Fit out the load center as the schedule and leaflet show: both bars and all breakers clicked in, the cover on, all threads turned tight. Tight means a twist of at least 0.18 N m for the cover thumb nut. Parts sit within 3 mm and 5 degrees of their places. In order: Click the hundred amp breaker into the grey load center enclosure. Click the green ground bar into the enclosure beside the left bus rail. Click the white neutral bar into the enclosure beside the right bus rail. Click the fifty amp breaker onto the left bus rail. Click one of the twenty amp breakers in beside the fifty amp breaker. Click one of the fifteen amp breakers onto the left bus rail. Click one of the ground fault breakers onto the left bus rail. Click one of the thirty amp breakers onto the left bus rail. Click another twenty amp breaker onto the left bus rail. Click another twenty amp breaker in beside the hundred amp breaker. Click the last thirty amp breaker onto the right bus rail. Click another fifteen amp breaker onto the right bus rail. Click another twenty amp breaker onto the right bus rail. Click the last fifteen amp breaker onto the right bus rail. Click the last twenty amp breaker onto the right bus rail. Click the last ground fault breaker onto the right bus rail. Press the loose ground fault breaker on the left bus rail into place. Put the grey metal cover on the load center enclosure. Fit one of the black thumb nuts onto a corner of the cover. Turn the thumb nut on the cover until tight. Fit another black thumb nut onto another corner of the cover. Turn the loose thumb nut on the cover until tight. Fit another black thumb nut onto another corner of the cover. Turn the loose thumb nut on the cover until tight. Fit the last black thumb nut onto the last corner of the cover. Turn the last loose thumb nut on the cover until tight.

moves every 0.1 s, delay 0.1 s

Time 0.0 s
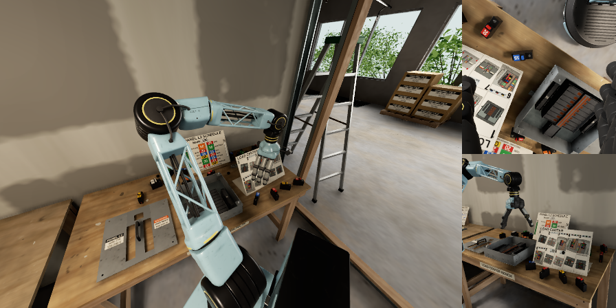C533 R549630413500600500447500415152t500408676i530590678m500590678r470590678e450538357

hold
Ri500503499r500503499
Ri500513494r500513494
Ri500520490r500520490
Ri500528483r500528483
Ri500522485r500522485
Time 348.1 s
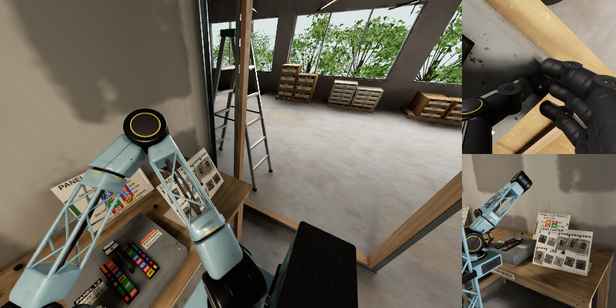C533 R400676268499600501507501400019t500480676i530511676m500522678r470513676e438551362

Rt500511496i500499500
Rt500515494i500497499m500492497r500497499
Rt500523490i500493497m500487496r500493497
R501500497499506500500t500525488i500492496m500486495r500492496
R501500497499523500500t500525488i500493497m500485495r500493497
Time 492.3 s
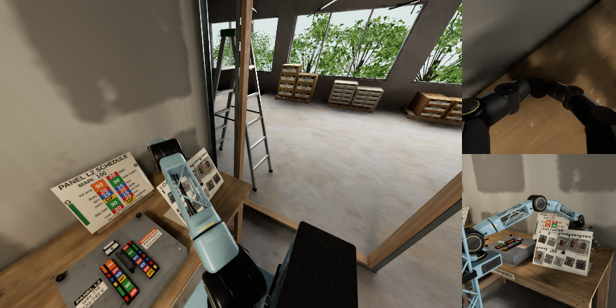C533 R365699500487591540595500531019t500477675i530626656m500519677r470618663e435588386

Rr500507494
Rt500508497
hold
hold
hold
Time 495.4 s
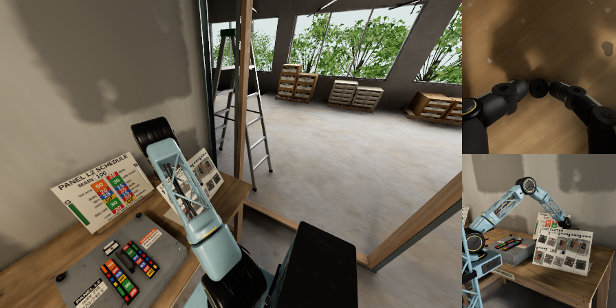C533 R381699467487591540595500531027t500473675i530626656m500524678r470625657e437558368

Rt500488501m500511500
R500500500t500490501m500503500
R500494499500498500500t500497501m500499500
R501482497499494500500t500504500i500499501m500493499r500499501
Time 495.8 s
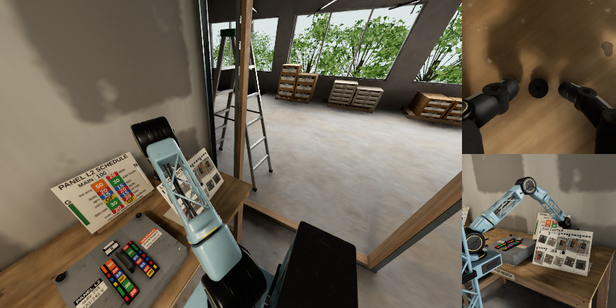C533 R381699467487591540595500531050t500461676i530625657m500535678r470625657e437558368

R502477497498487499500t500515497i500496504m500481495r500494506
R503484499496480498500t500523494i500492507m500470490r500493506e535492518
R501494501495475497500t500500501i500501499m500504502r500501499e539501527
R500496502495473497500t500494502i500503497m500513505
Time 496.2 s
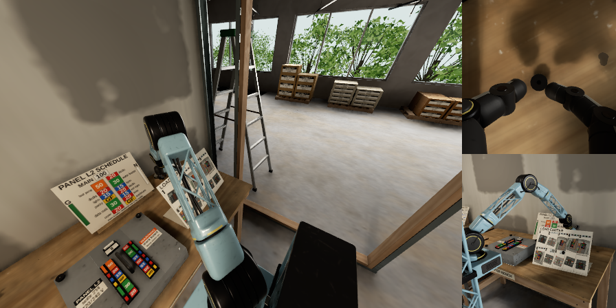C533 R381692466481592534587499550013t500476673i530620661m500513672r470620661e446553372

R500494503495470497500m500519506
R500494503495467496500
R500495503494464495500i500504496m500503500
R499494503495460494500
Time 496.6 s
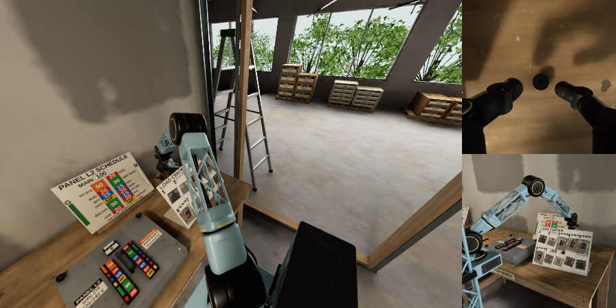C533 R381690467476595519557498582040t500467676i530621660m500531678r470624657e462557383

R499494503496457493500
R499494503497454492500e509533523
R498495503498452491500e500534519
R498494503500452491500e492529512
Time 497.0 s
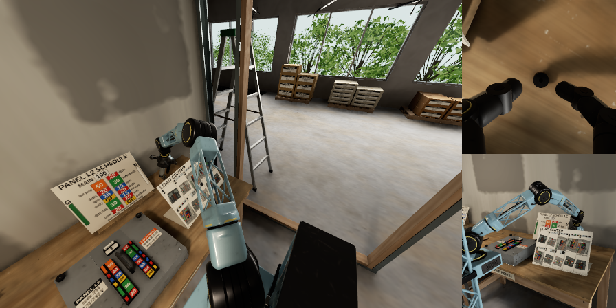C533 R381688468481598500498499600041t500467676i530622660m500531678r470624657e469568394

R498494502503452491500e487523508
R498493501504452491500
R498493501505454492500
R498497500505464494500
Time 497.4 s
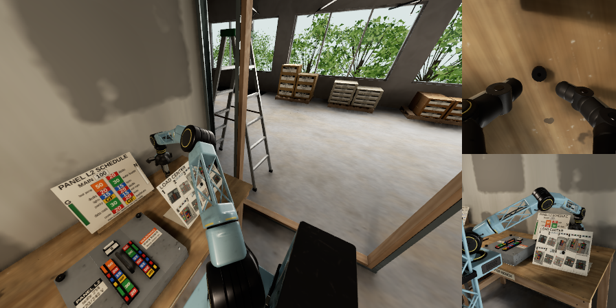C533 R381685469495600496435500576041t500467676i530622660m500532678r470624657e466578397

R498502500504476497500
R500503501502488498500
hold
hold
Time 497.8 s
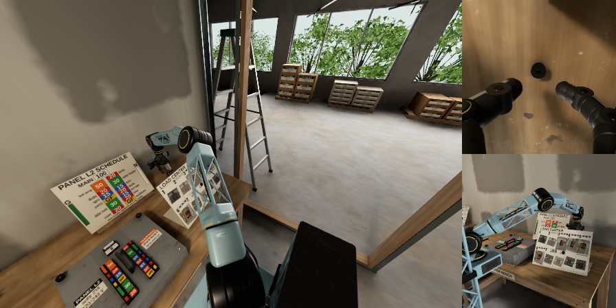C533 R380685469500600500415500553041t500467676i530622660m500532678r470624657e463579397

hold
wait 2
Rt500497501i500502498m500502501r500499501
Rt500485505i500495504m500515504r500492507
Rt500463506i500488509m500530504r500480514
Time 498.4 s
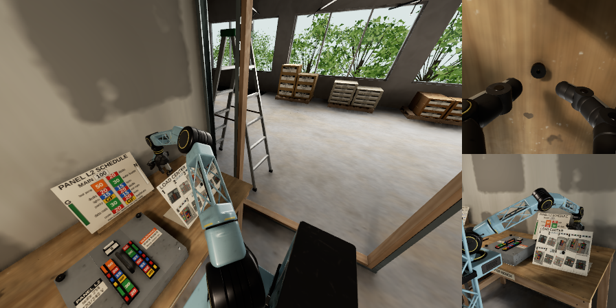C533 R380685469501600500415500553042t500466676i530621660m500532678r470624657e463579397

Rt500450501i500480513m500548501r500471518
Rt500456496i500477512m500545496r500474514
Rt500473495r500484508
Rt500486496
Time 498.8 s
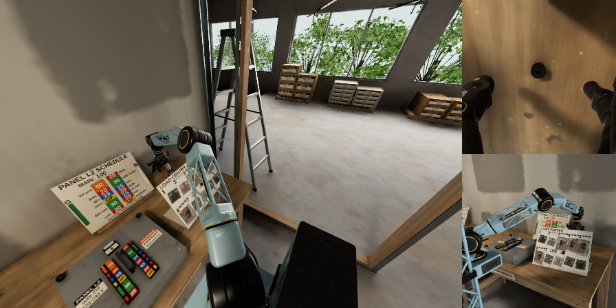C533 R380685469501600500415500553131t500423680i530599676m500577682r470598675e463579397

Rt500491498i500498500
Rt500494498
Rt500501499i500497500m500497500r500496500
Rt500507499i500493500m500493500r500493500
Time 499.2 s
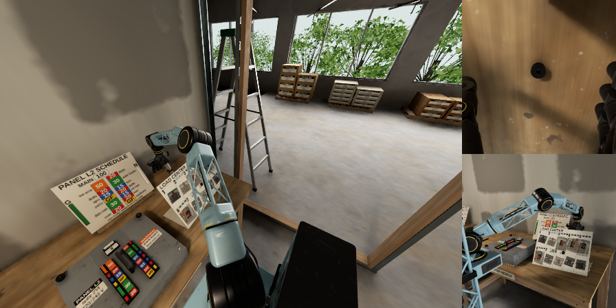C533 R380685469501600500415500553152t500407676i530591678m500590678r470591678e463579397

Rt500509499i500491500m500490500r500491500
Rt500510499i500490500m500490500r500490500
Rt500509500i500490500m500490500r500490500
Rt500508500i500490500m500490500r500489500
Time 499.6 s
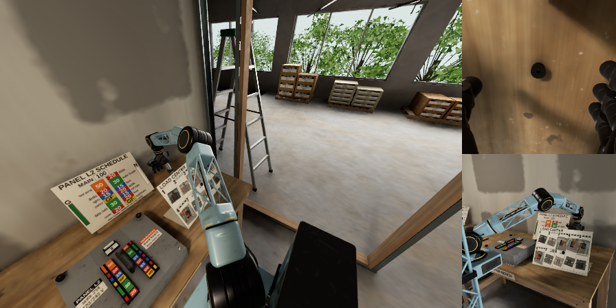C533 R380685469501600500415500553139t500417676i530580679m500579678r470580678e463579397

Rt500507500i500490500m500489500r500489500
Rt500506500i500490500m500489500r500489500
Rt500507500i500490500m500489500r500489500
Rt500507500i500490500m500489500r500489500
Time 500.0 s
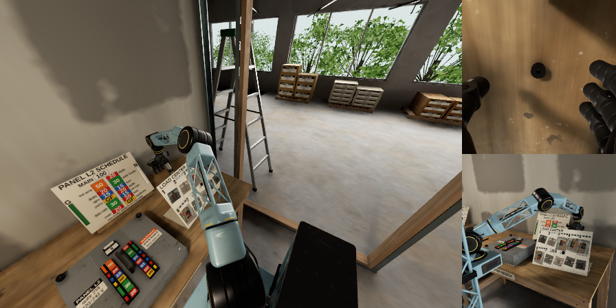C533 R380685469501600500415500553117t500426676i530568679m500566678r470567678e463579397

Rt500508500i500490500m500489500r500489500
Rt500509500i500489500m500489500r500489500
Rt500510500i500489500m500488500r500488500
Rt500510500i500489500m500488500r500488500
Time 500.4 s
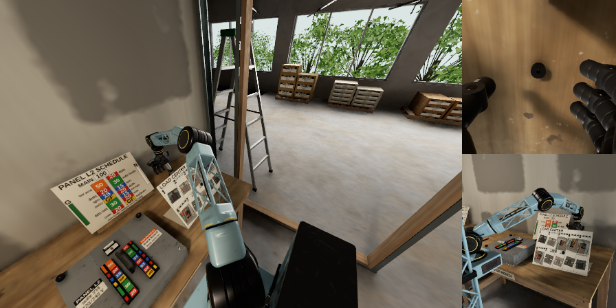C533 R380685469501600500415500553096t500434677i530556679m500553678r470554678e463579397

Rt500510500i500489500m500488500r500488500
Rt500510500i500489500m500488500r500488500
Rt500510500i500488500m500488500r500488500
Rt500510500i500488500m500489500r500489500
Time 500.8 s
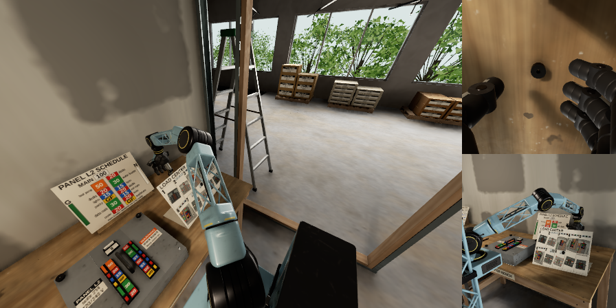C533 R380685469501600500415500553071t500445677i530543679m500539678r470540678e463579397

Rt500511499i500494499m500494499r500494499
Rt500511500i500494500m500496500r500496500
Rt500512500i500495500
Rt500512500i500496500m500499500
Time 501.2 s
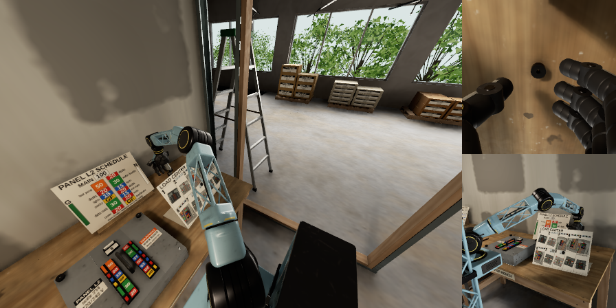C533 R380685469501600500415500553050t500456676i530532678m500529678r470530678e463579397

Rt500503499m500498499r500498499
Rt500509498i500494499m500495499r500495499
Rt500503500i500499500m500501500r500499500
Rt500504499i500499499m500499500r500499500
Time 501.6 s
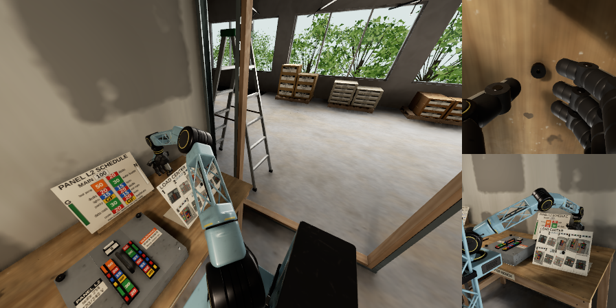C533 R380685469501600500415500553038t500465676i530528678m500527678r470528678e463579397

Rt500501500i500502500m500503500r500502500
Rt500501500i500502500m500502500r500502500
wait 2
R499500500
R498500501 B498500500
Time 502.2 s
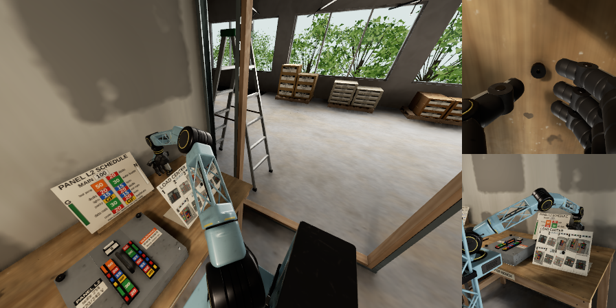C533 R380685469501600500415500553036t500469675i530528678m500529678r470528678e463579397

R495500503 B495500500
R493500504 B491500500
R491500505 B489500500
R490500506 B487500501
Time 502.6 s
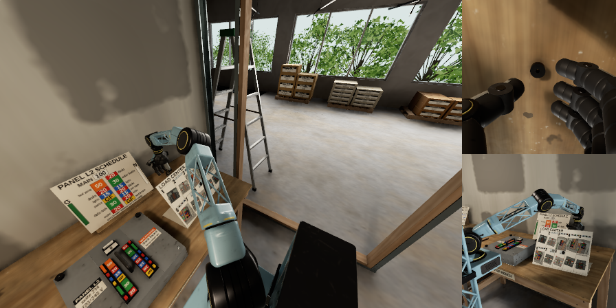C533 R378685470500600500415500553036t500469675i530528678m500529678r470528678e461581397

R487500507 B486500501
R486500507 B484500501
R487500508 B484500500
R489500508 B485500500
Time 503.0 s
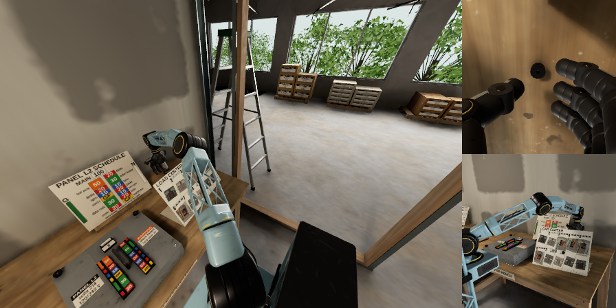C533 R373685473501600500415501553036t500469675i530528678m500529678r470528678e456587397

R489499507 B486500500
R490500506 B488500500
R493500505 B490500500
R494501504 B493500500
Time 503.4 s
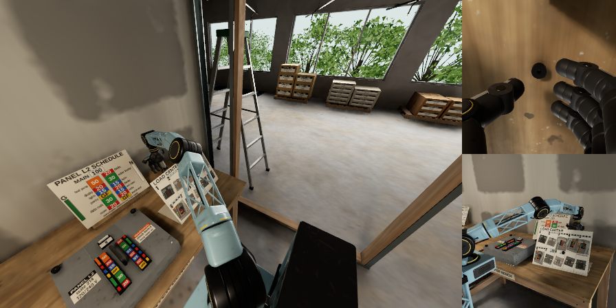C533 R369685476501600500415501553036t500469675i530528678m500529678r470528678e450593397

B496500500
R499499501
hold
R501500501
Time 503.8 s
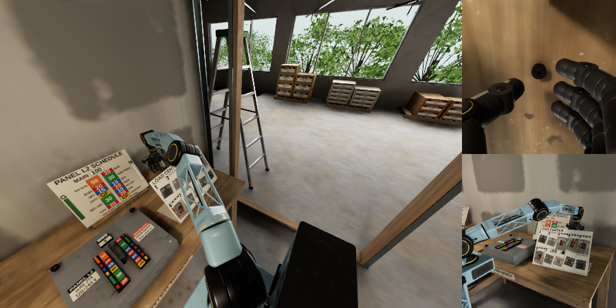C533 R368685477500600500415500553036t500469675i530528678m500529678r470528678e448595396

hold
hold
hold
R499499499
hold
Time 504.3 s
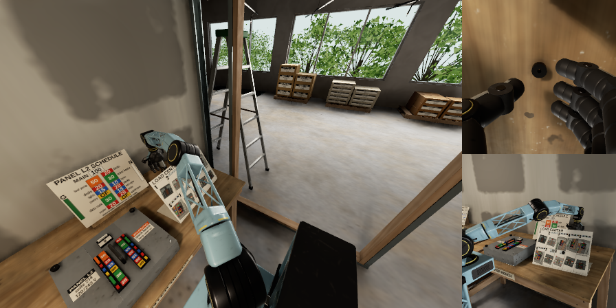C533 R368685477501600500415500553036t500469675i530528678m500529678r470528678e448595396

hold
hold
R500513500
R500525500
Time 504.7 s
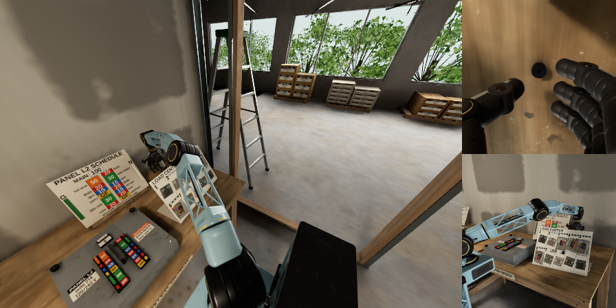C533 R368685477501600500415500553036t500469675i530528678m500529678r470528678e448595396

R500532499
R500528500
R501521499
R500515500
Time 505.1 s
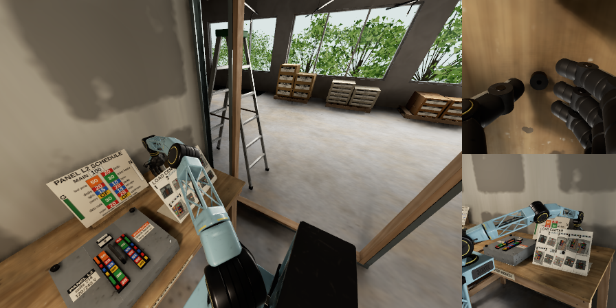C533 R368696477501600500415501553036t500469675i530528678m500529678r470528678e447600397

R500507500
hold
Rm500500501
Ri500501501r500501501
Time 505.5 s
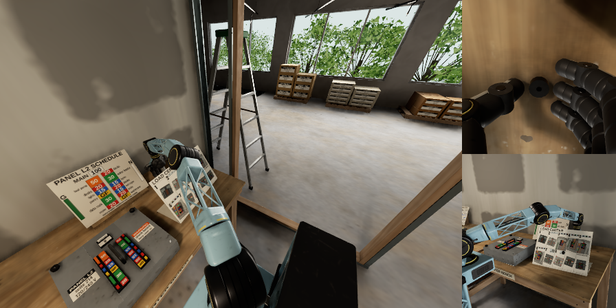C533 R368699477500600500415500553036t500469675i530528678m500528678r470528678e447602398

Rt500501501i500500501r500500501
R500501499t500504500i500496500m500496500r500496500
R501500499500500500500t500508500i500493500m500493500r500492500
Rt500511500i500490500m500490500r500489500
Rt500505499i500498500m500498500r500498500
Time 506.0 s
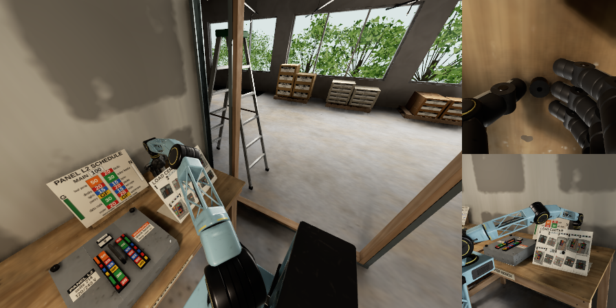C533 R368699477500600500415500553027t500473676i530523678m500524678r470523678e448601398

Rt500513496i500493498m500493498r500494498
R499500500t500520491i500491496m500489496r500491496
Rt500520491i500489496m500487495r500490496
Rt500518493m500484495r500492498
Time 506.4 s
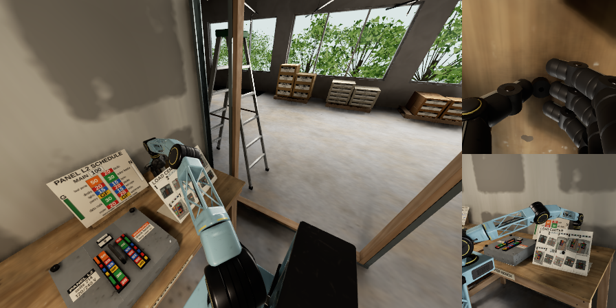C533 R368699477500600500415500553018t500482674i530514675m500524678r470515676e448601398

R500497499t500514495i500496499m500481494
R500485497500498500500m500479493
R500471491500495500500i500498500m500477492r500498499
R500462475500489500500t500511496r500499500
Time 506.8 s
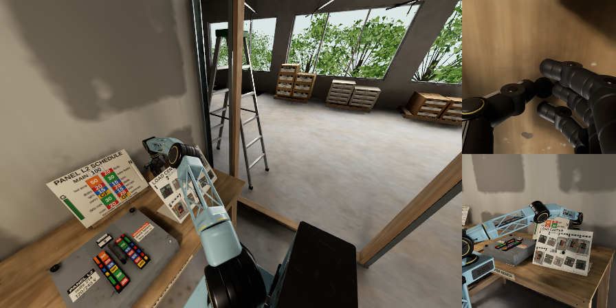C533 R368696476500600500414500552018t500485673i530509674m500526679r470509674e448599397

R499462459500482500500t500509497i500500501m500478493r500500501e521449492
R498467447500477500500t500508497i500501501m500481494r500501501e524448490
R497472442499473500500t500508497i500502501m500484495r500502501
R497476439499470500500t500506498i500502501m500485496r500502501
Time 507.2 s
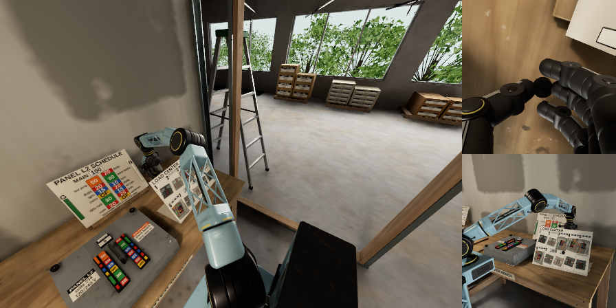C533 R367681459500600501404499528018t500484674i530509675m500525679r470509675e456580394

R497478438499469499500t500505498i500503501m500486496r500503501
R498479437499467499500t500504499
R499480437498465500500t500503499i500503501m500487496r500503501e517471488
R503481437498464500500m500484495e520474490
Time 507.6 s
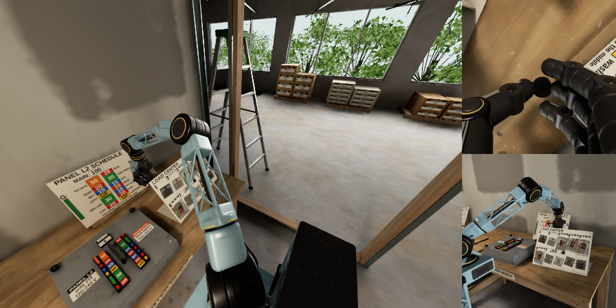C533 R366672433500600501402500482019t500482675i530511676m500524679r470512676e463562387

R506483437499463499500t500505499i500501501e520476490
R511485437499462499500
R516487438499462499500t500507498m500487496
R523489440498462500500t500507498m500490497
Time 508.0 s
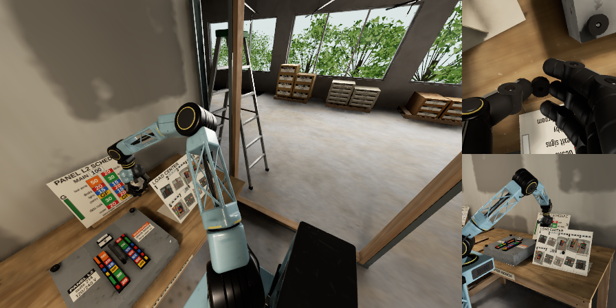C533 R369666408500600501424501435019t500480676i530513677m500522679r470513676e471551382

R526491441498462500500t500506498i500501500e529482491
R532494444499462499500t500505498m500491497r500501500e532485493
R537497447499462499500t500504498e533487494
R542500450498463499500t500504499i500501501e535488495
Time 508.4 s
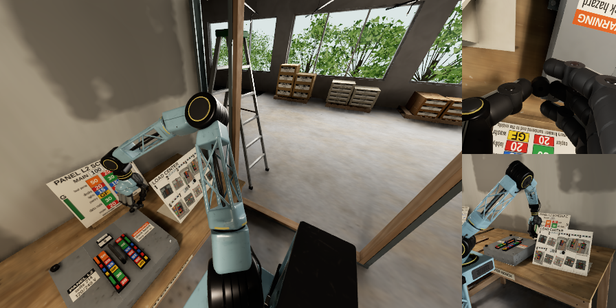C533 R381662384500600502468501405019t500480676i530514677m500522679r470514677e483542377

R546502453498464499500t500505498i500501500m500490496e537490495
R548505456499466499500t500507498i500499500m500489497e539492496
R550506458499467499500r500499500
R551506459498469499500t500508497m500489497
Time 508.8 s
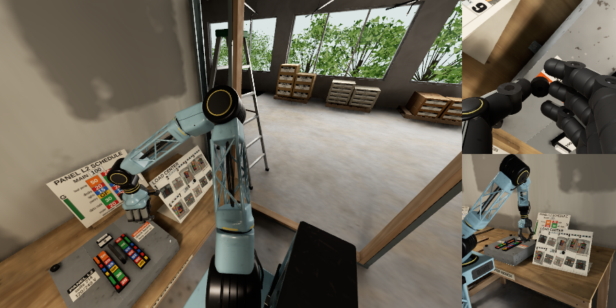C533 R399664365500600502517502402019t500479676i530514677m500522679r470514677e497537374

R551506460498471499500e540497496
R550506460499473500500t500506498m500490497e539499497
R548506462499476500500i500501500r500501500
R537510471499483499500t500505498
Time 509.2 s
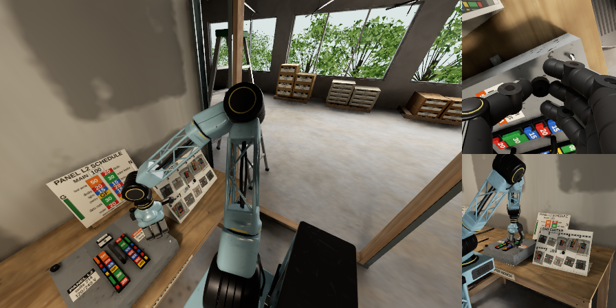C533 R420666349499600501555502416019t500480676i530513677m500522679r470513676e513534371

R523513482499491499500t500505499m500491497
R508510492498496499500m500489496
R503504497t500506498
hold
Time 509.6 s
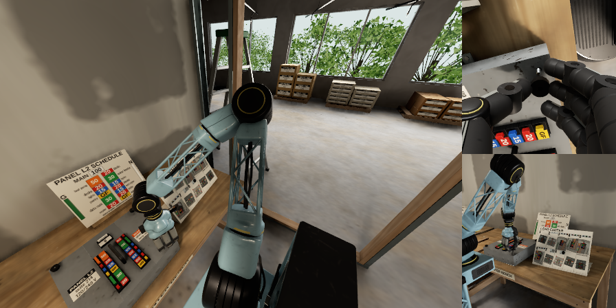C533 R429670342500600500565500424019t500479676i530514677m500522679r470514677e519534370

Rm500491497
Rt500506498
R501501503m500490497
R502503506
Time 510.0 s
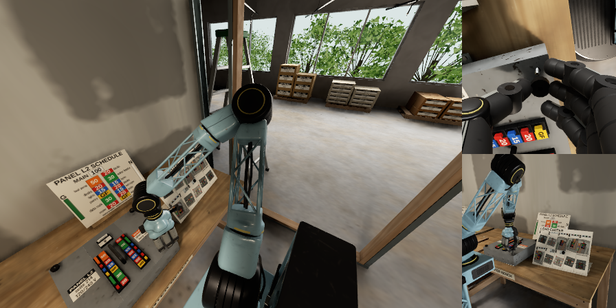C533 R429670342500600500565500424019t500479676i530514677m500522679r470514677e519535371

R502504506
R502505504
R501506502
R501507500
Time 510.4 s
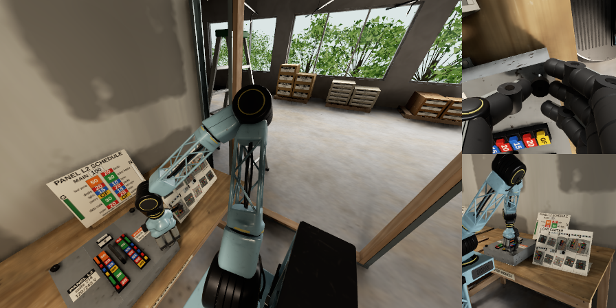C533 R430672344500600500565500424019t500479676i530514677m500522679r470514677e520536372

R500505500
hold
hold
R500503500
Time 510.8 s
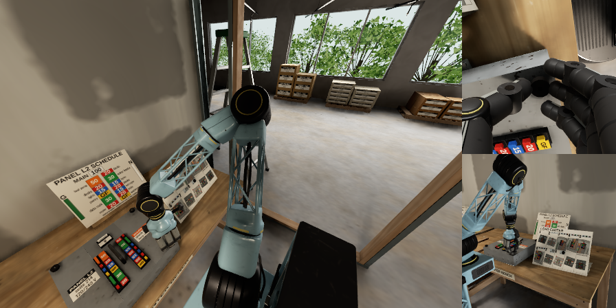C533 R430674344500600500565500424019t500479676i530514677m500522679r470514677e518536373

R499505500501503500500
R499505500501515500500
R500503500500529500500
R500501499500542501500
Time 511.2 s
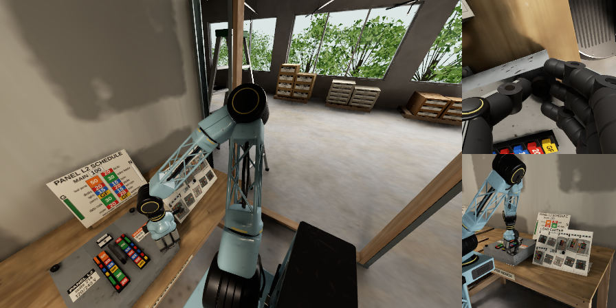C533 R429676344500600500554500416019t500479676i530514677m500522679r470514677e516535371

R500501500500549500500e484474468
R500501499500553500500
R499501500500555500500t500507498i500499500m500490497r500499500
R500501499501556500500t500508497e478476462
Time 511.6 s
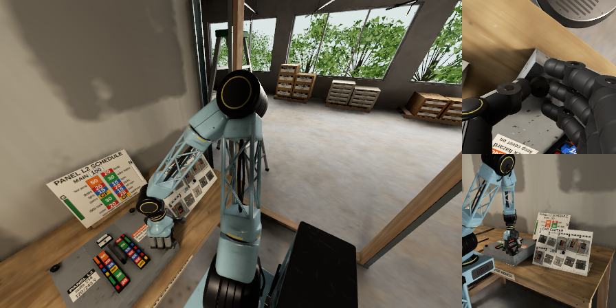C533 R430676344500600500488500401019t500479676i530514677m500521678r470514677e510525358

R499501499501557500500m500490497
R499501500500558500500
R499501499500559501500t500509497
R499501499500558501500t500510497
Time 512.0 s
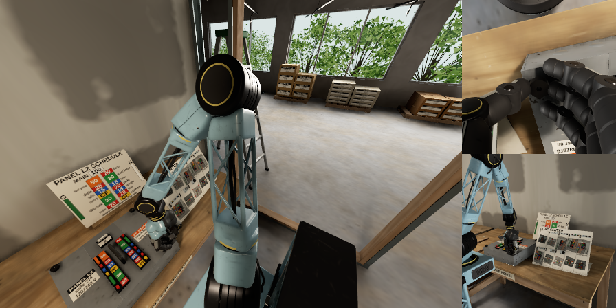C533 R430676344500600500420500440019t500478676i530513677m500520678r470513677e501516343

R499501499500556500500r500499500e483491474
R499501499500555500500i500499500
R499501499500554500500
R499501499500553500500e487495484
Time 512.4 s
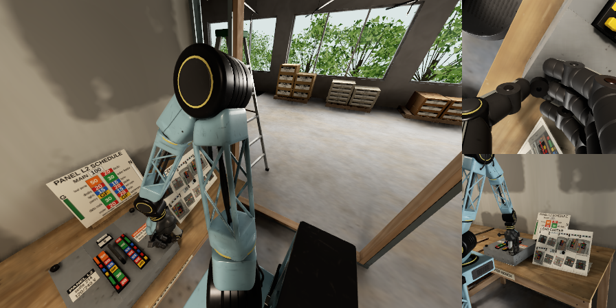C533 R430676344500600500401500515019t500478676i530513677m500520678r470513676e494511331

R498501500500552500500
R498501499500551500500
R498501499501550500500t500509497i500501500m500492497r500501500
R498501499501550500500t500508497e492498490
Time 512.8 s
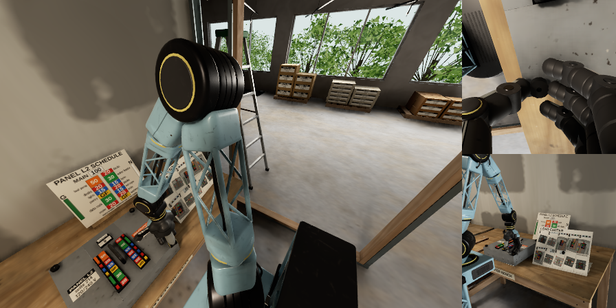C533 R430676344500600500436500577019t500478676i530512677m500520678r470513676e489509324

R498501499501550500500
R498501500500550501500m500491497
R497501500500549501500t500510497i500499500m500489497r500499500
R498501500500548500500t500511497
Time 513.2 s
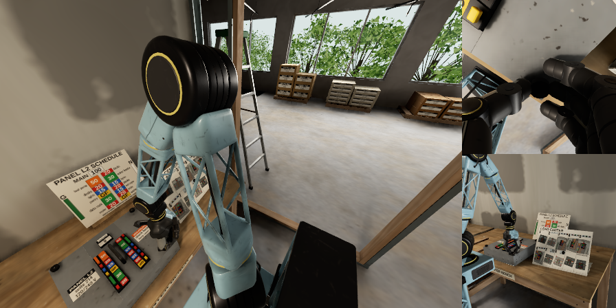C533 R430676344500600500501500600019t500479676i530513677m500521678r470513677e486508320

R498501500500548500500t500511496i500498499r500498499
R498501501501549500500t500510497r500499500
R498501501501549500500t500508497i500500499m500489497
R498501501500548500500i500501500r500501500e496500497
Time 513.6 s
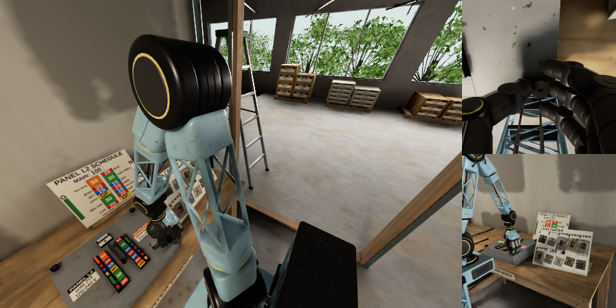C533 R430676344500600500564500577019t500480676i530512676m500522678r470512676e483508316

R499501501500548500500t500506498i500502501m500490497r500501500
R499501501500543500500
R499501501500526500500m500488496
hold
